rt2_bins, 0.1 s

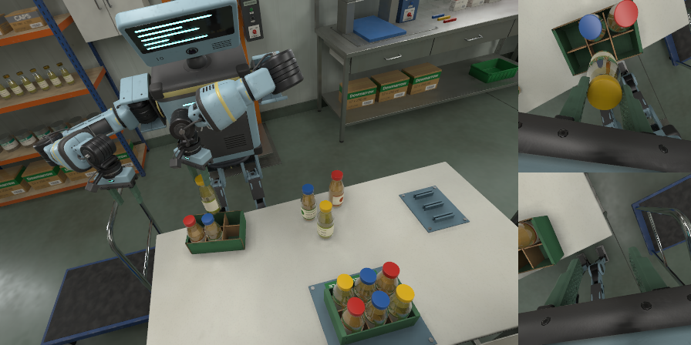R 345 -324 238, 9 -1 -100, -20 -98 -1, 60. L 364 -66 273, 6 -4 -100, -66 -75 -1, 39. Base. Camera 1046 101 878, -73 2 -68, 17 97 -15

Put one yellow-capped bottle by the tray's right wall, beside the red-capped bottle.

0 128 128 128 128 128 128 116 128 114 128 128 129 122 187 128 128 128
